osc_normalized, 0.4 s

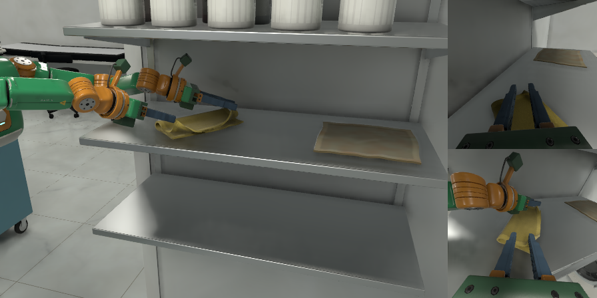R 494 172 1171, 35 84 -41, 92 -39 0, 26. L 611 338 1167, 85 41 -32, 44 -90 3, 26. Camera 892 -656 1451, -27 89 -37, 96 29 0

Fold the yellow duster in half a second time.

[0.084, -0.177, 0.106, 0.010, 0.006, -0.012, 0.35, -0.185, -0.154, 0.097, 0.054, -0.296, -0.385, 0.06]
